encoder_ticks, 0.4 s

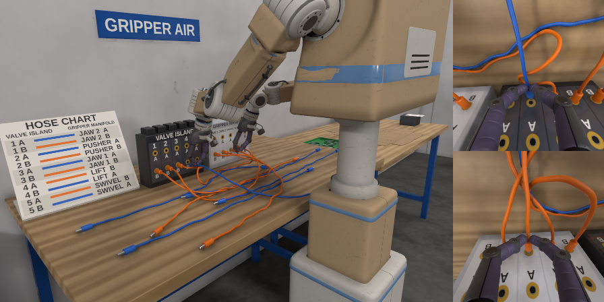R joints 45 -2 -32 49 -37 -63 -22, 547 -98 70, 35 9 -93, 1 99 10, 3, tips 0 -10 146, 0 9 147. L joints 43 -1 -29 52 -34 -70 -31, 543 136 69, 33 0 -94, 1 100 0, 1, tips 0 9 148, 0 -9 148. Torso joints 657. Base. Camera -351 815 416, 70 -66 -27, -69 -72 -3
2565,2024,1680,2602,1630,1329,1795,3,0,-10,146,0,9,147,2541,2042,1714,2642,1656,1250,1700,1,0,9,148,0,-9,148,657,0,0,2048

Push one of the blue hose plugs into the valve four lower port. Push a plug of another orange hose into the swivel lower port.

2567,2023,1680,2598,1632,1331,1793,0,0,-4,144,0,-2,143,2541,2044,1711,2643,1660,1255,1700,0,0,-1,143,0,6,142,657,0,0,2048
